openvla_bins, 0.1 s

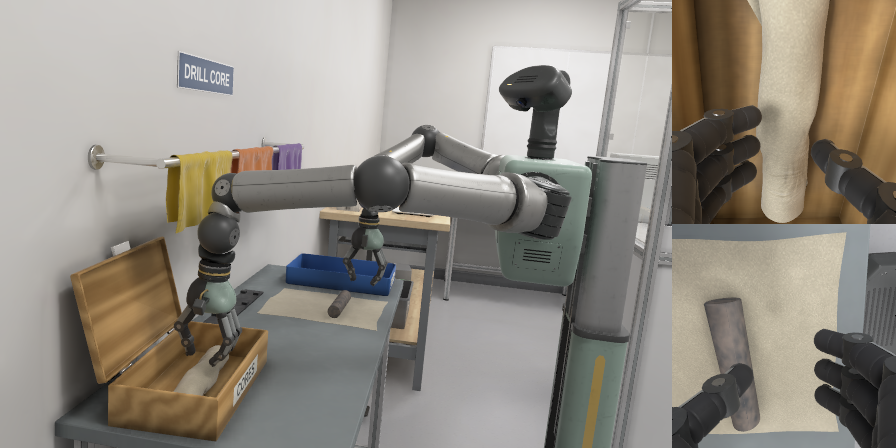R 81 153 1702, -7 98 17, 98 11 -19, 44, tips 0 -32 145, 23 30 147, 0 30 147, -23 30 146. L -251 243 1134, -15 97 18, -98 -17 10, 36, tips 0 29 145, 23 -25 147, 0 -25 147, -23 -27 146. Base. Camera 534, 7 -98 -17

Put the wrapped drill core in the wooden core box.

128 128 128 128 128 128 89 128 128 128 128 128 128 128 128 128 128 128 128 130 127 127 128 128 128 57 128 127 128 128 129 128 128 129 128 128 129 128 128 128 128
